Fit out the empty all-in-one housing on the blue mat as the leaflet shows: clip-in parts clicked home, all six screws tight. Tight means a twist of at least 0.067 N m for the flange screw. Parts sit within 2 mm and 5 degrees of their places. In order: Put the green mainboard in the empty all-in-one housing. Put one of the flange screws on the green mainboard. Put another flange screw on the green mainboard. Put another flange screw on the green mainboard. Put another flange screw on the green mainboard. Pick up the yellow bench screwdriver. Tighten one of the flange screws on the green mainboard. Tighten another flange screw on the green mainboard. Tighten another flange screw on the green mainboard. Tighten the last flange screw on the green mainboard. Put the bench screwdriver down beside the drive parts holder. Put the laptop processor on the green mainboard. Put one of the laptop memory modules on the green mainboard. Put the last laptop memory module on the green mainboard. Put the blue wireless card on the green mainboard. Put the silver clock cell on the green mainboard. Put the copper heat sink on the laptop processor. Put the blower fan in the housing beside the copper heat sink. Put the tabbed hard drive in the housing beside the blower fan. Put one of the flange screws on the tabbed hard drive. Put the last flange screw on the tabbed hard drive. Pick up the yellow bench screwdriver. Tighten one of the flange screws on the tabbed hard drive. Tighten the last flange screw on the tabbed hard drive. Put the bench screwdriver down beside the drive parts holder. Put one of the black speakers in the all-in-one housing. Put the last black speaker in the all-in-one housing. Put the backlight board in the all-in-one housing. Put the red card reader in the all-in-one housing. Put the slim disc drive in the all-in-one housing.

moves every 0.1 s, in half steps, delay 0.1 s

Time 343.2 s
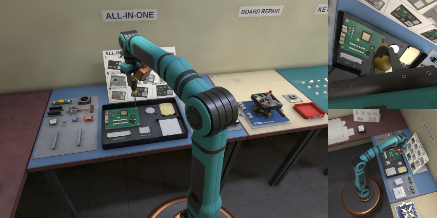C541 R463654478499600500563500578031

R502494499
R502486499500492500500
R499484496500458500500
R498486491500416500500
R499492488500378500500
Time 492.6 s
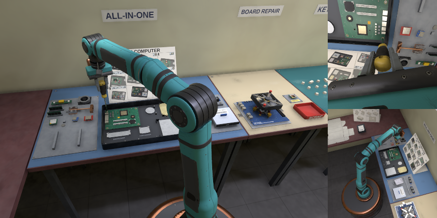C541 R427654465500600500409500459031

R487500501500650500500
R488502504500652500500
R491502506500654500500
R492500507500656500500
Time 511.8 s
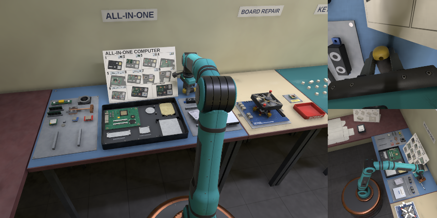C541 R540697520500600500461501592032

hold
R501496498500500500500
R500496500
R500494500
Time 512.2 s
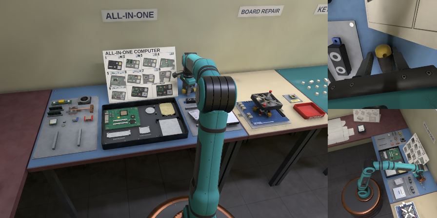C541 R540697520500600500460500592046

R498486499
R499470497
R499446497
R500422496
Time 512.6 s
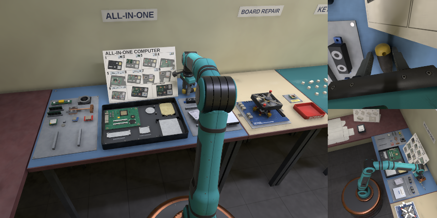C541 R540694520500600500460500592046

R496414485
R489422460
R469444436
R444466419500502500500
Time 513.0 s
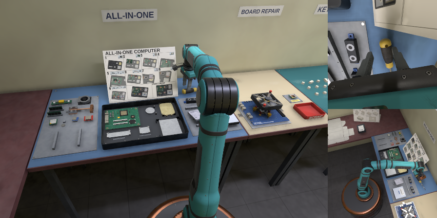C541 R539683517500600500460500592046

R412484412
R381494413
R356498419500502500500
R342498426
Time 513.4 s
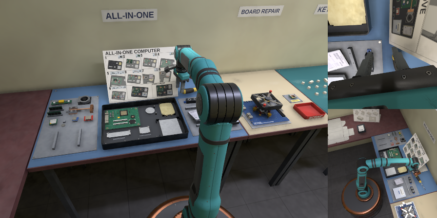C541 R525680504500600500461500592046

R335498432499504502500
R334498437
R333498439499504502500
R331498438
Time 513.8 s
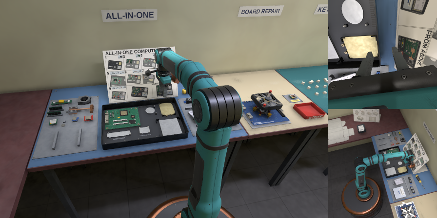C541 R500680494501600500462500593046

R331498438499504502500
R330498439
R332498441499504502500
R331498439
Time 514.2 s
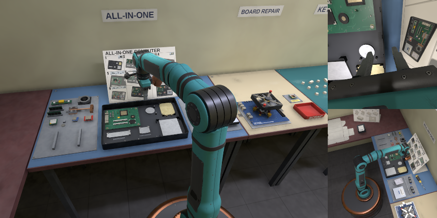C541 R473680484501600500464500593046

R330498440499504502500
R331498439
R330498439499504502500
R333498439
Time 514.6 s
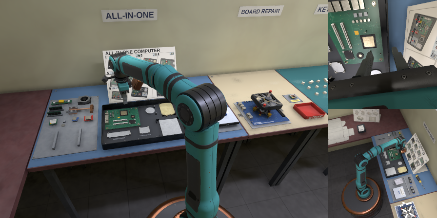C541 R447680475501600500466500594046

R332498440499504502500
R331498438
R331498439
R330498440499502502500
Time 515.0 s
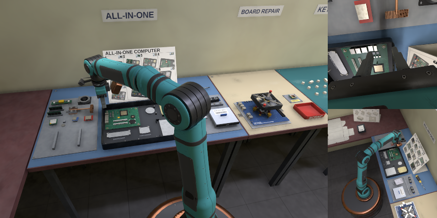C541 R420680465501600500468500595046

R330498440499504502500
R330498440
R334498441
R338498443499502502500
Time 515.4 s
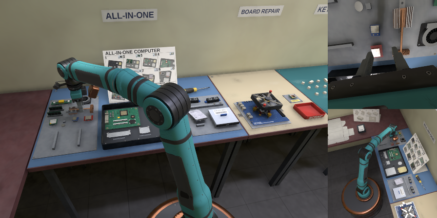C541 R394680456501600500469500595046

R350502445
R365506450499502502500
R389516459
R417528470
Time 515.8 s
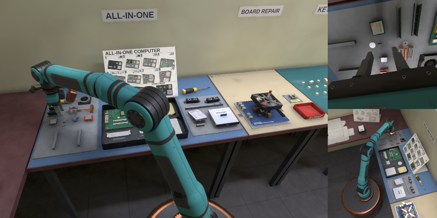C541 R370681448500600500470500595046

R446534479
R471534487
R487524494
hold
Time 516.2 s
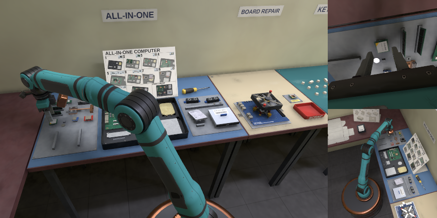C541 R361686445500600500470500596046

R501504498
hold
R503498499
hold
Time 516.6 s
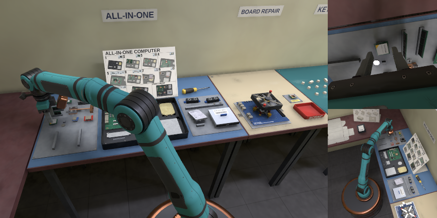C541 R361687445500600500470500595046

hold
hold
hold
R504496499
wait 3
R503496499
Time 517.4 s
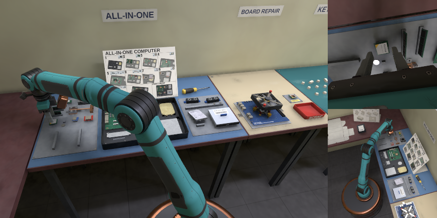C541 R361687445500600500470500596046

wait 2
R503502497500502500500
R503510497
R503518497
R501520496
R501520498
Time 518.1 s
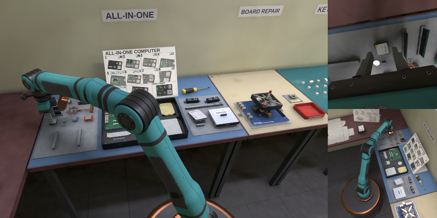C541 R362689445500600499471501596046

R501518498
R502514499
R502508499
hold
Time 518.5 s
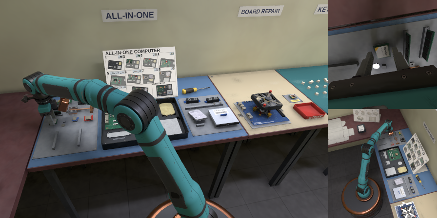C541 R361692445500600499471500596046

R502500499
R502498499502500501460
R502498499502500501460
R501496498500500500460
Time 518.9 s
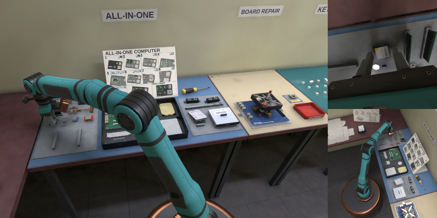C541 R362693445500600500471500596042

R501496498500500500490
R501496498500500500490
R502496499500500500490
hold
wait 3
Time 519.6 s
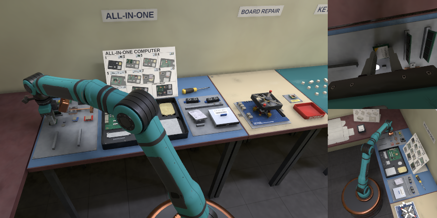C541 R361693445500600500471500596029

R501480498
R502462499
R507438498
R516426501
R545430509
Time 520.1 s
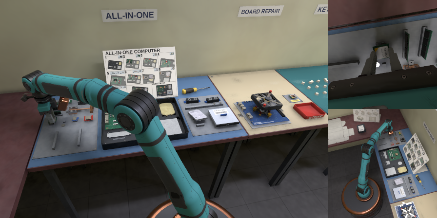C541 R362689445500600500471500596029

R578444517500502500500
R611464525
R634478527500504500500
R645488530
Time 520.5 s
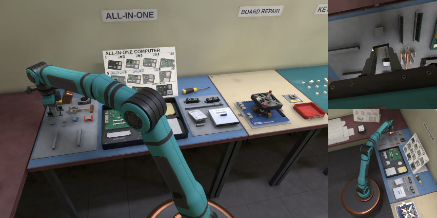C541 R371680447500600500472500596029

R649494533501504498500
R651496532501504498500
R649496533502504499500
R649496532502504501500
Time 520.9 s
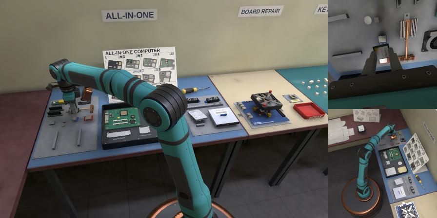C541 R394679452500600499474501596029

R651496532500504500500
R651498533500504500500
R651498532500504498500
R648498533500504498500
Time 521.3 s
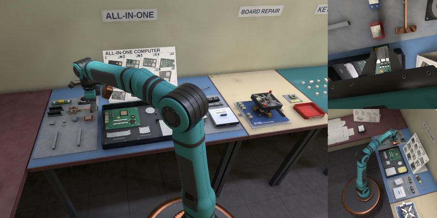C541 R417679458499600500476500597029

R645502531500504498500
R631510529
R612522524
R578538516502502498500
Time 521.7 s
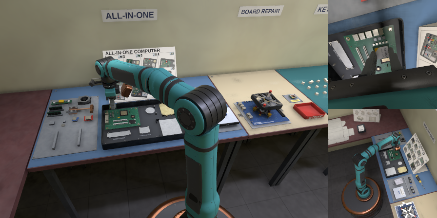C541 R440680463500600499478500598029

R549550509
R524550503
R510540500
hold
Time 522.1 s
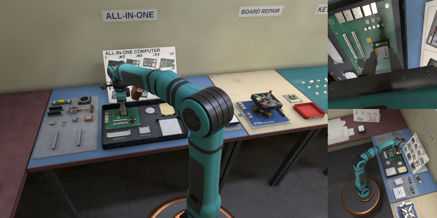C541 R449687466500600500479500598029

R502510498
hold
hold
hold
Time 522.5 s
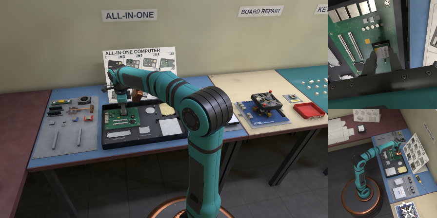C541 R450690466500600500479500598029

hold
R502500498
R502502498
R502506498
R502506498
R502506498
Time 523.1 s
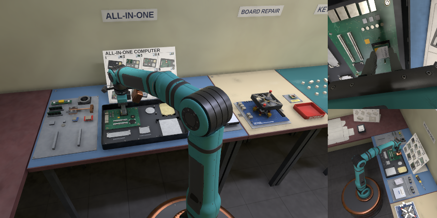C541 R450691466500600500479500598029

R500504498
R500504498
R500504498
hold
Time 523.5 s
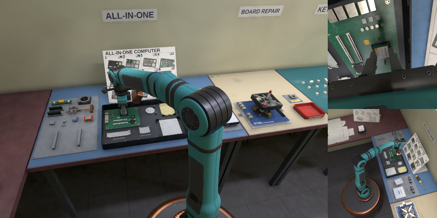C541 R450692466500600500479500598029

hold
R502500498
hold
hold
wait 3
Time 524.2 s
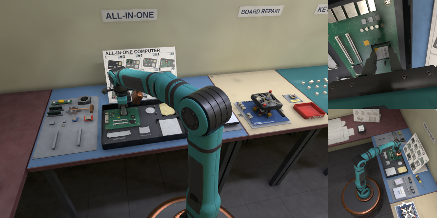C541 R450693466500600500479500598029

hold
hold
R502500498498500500510
R502500498498500500507
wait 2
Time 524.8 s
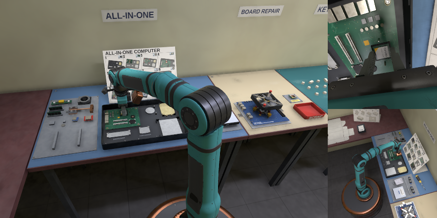C541 R450693466500600500479500598036

R502490498
R502476498
R498456500
R492436498
R472432496502500500479
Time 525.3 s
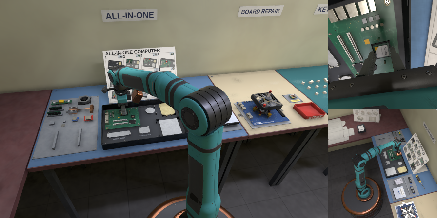C541 R450690466501600499479501598036

R440440493
R408458492
R381476491
R367488490
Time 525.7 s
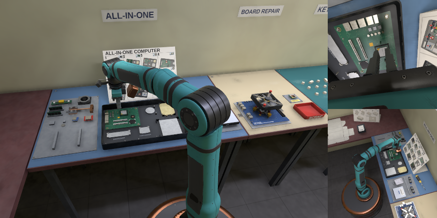C541 R442681465501600500479500598015

R361492488500500502500
R359494488
R357496488
R357498488
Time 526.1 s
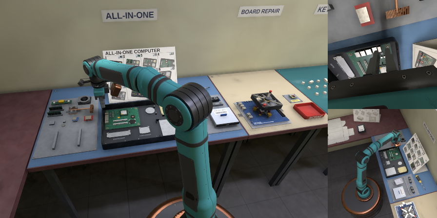C541 R421680464501600500479500598015

R358498486
R358498486
R358498486
R357498488
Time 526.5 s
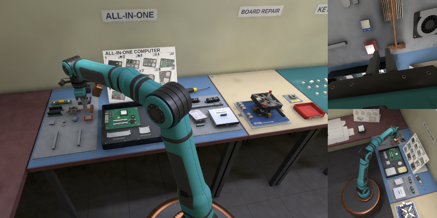C541 R398680462501600500479500598015

R359498488
R366500487
R375504489
R394510489
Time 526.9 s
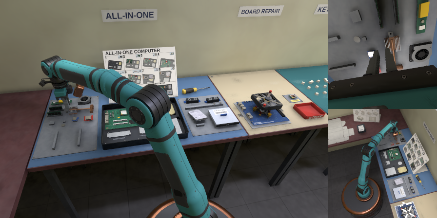C541 R376680460500600500479500598015

R414516492
R438520493
R462522496
R480518496
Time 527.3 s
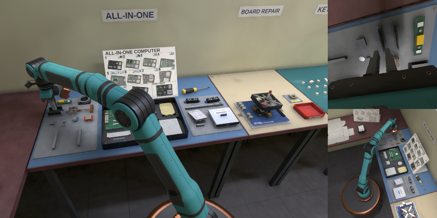C541 R360682459500600500479500598015

R492510498
R498502498
hold
hold
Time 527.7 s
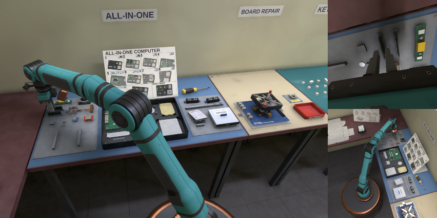C541 R358685459500600500479500598015

hold
R502504498
R502512498
R503520497
R503524497
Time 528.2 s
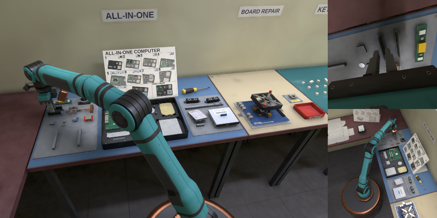C541 R358686459500600500479500598015

R503522497
R502518498
R502514498
R502510498
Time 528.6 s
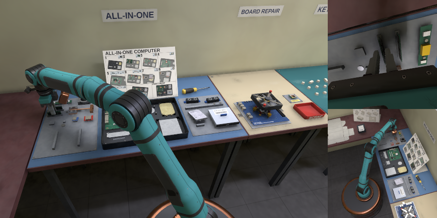C541 R358690459500600500479500598015

hold
hold
hold
R502496498500500500485
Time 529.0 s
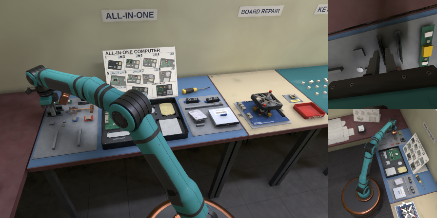C541 R358692459500600500479500598015

hold
hold
hold
hold
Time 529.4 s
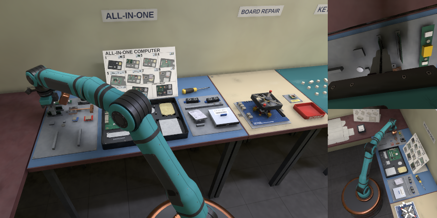C541 R358692459500600500479500598002

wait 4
R500496498
hold
hold
R502478498
R502460498
R505432497
R511418496
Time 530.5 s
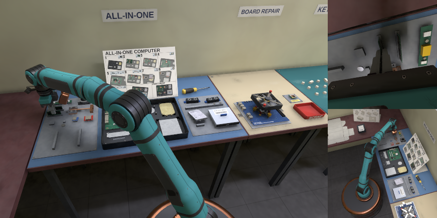C541 R358690459500600500479500598002

R537420492
R568434488
R606454482
R632472477
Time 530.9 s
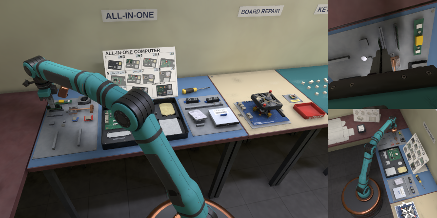C541 R362678458500600500479500598002

R647486474
R653492474
R655496472
R657496475
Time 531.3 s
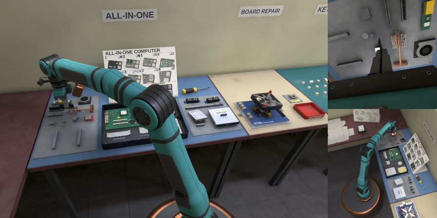C541 R383675455499600500479500598002

R655496474
R655496472
R655498472
R655498472
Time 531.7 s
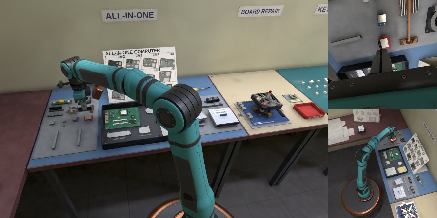C541 R407675451499600500479500598002

R655498472
R651500473
R640508475
R623520480
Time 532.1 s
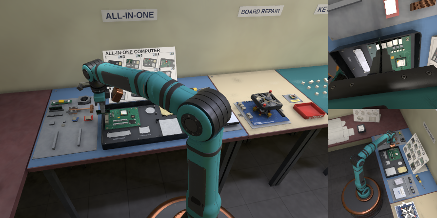C541 R431675447499600500479500598002

R589536485
R557548490
R530548494
R515540495
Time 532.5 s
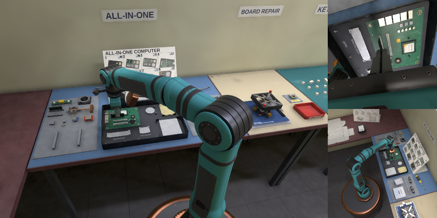C541 R447680444500600500479500598002

hold
R503510497
hold
hold
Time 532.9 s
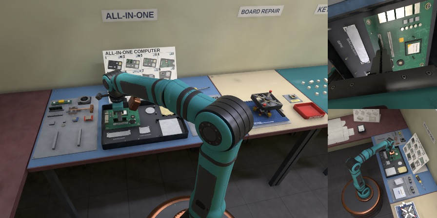C541 R449685444500600500479500598002

hold
R500502498
R502506500
R502510500
R502510500
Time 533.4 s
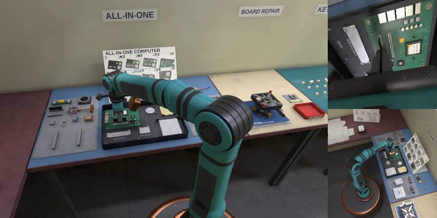C541 R449686444500600500479500598002

R500510498
R500510498
R502508498
R502510498
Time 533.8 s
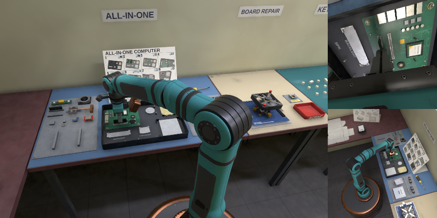C541 R449688444500600500479500598002

R502518498
R502528498
R502540498
R502548498
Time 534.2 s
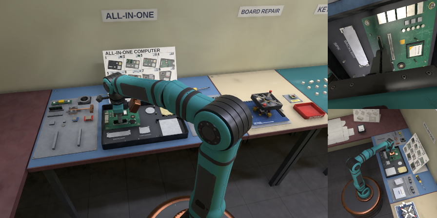C541 R449689444500600500479500598002

hold
R502544498
R500524498
R500506498
R500498498
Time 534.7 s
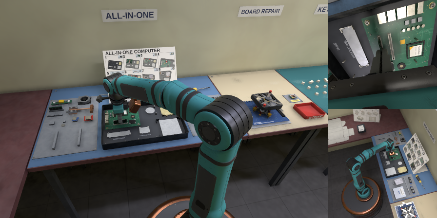C541 R449689444500600500479499598002

R502492498
hold
hold
hold
R502492498500500500510
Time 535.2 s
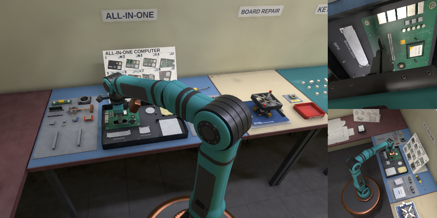C541 R449689444500600500479500598002

R502492498500500500507
hold
hold
R500494498
